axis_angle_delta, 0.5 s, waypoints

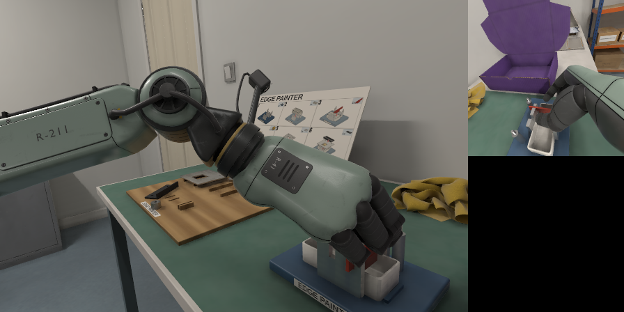R 619 -458 92, 68 -12 -73, -21 -98 -4, 19, tips 20 30 149, 20 83 150, 8 53 89, -13 48 80. Camera 310 -566 251, 68 70 -20, 71 -70 -7

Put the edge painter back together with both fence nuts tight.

position: 0.4 2.4 2.3; rotation: 0.01 0.42 0.91 21.0; gripper: 4.9; thumb: 0.0 -2.2 0.0; index: -0.1 2.2 0.0; middle: 0.0 0.0 -0.1; ring: 0.0 0.0 0.0
